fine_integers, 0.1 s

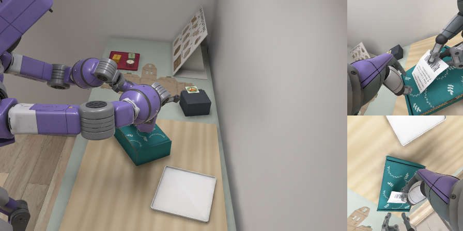R 584 -72 156, 10 86 -50, -28 -46 -84, 0, tips 14 41 124, 24 48 125, 7 55 127, -10 43 56. L 573 26 148, 4 0 -100, -99 -14 -4, 22, tips 15 -21 125, 15 -73 126, 6 -43 74, -10 -40 66. Base. Camera 129 -1167 1038, 38 72 -58, 91 -40 10
58395,-7151,15569,-20664,3559,600,0,1361,4057,12353,2358,4848,12505,665,5457,12714,-997,4347,5576,57266,2564,14844,-23526,20417,-392,2181,1511,-2111,12454,1514,-7251,12561,625,-4333,7397,-1014,-4034,6608,0,0,0

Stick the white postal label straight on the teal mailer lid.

58343,-7274,14508,-19735,3328,931,23,1664,4929,12056,2150,4188,12229,615,5008,12523,-997,4355,5579,57266,1658,14144,-23529,20416,-388,2156,1493,-2079,12439,1515,-7273,12510,615,-4345,7383,-1014,-4043,6643,-9,2,-1
